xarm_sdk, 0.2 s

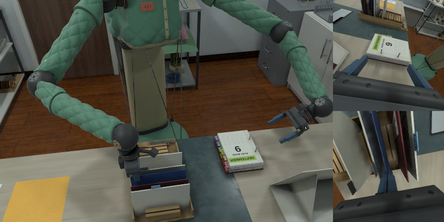R 868 -363 148, 2 8 -100, 97 -24 0, 1. L 857 282 127, -23 -81 -54, -96 27 0, 110. Base. Camera 1575 -504 1012, -74 28 -62, 38 92 -3
right.set_servo_cartesian([868.3, -363.3, 148.1, 180.0, -4.8, 76.0])
right.set_gripper_position(7)
left.set_servo_cartesian([856.5, 282.0, 127.3, 179.6, -57.2, -105.1])
left.set_gripper_position(850)
base.move(0.0, 0.0, 0.0)

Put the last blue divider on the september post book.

right.set_servo_cartesian([868.3, -363.1, 167.7, 179.9, -4.8, 76.0])
right.set_gripper_position(2)
left.set_servo_cartesian([856.5, 282.2, 127.3, 179.6, -57.2, -105.2])
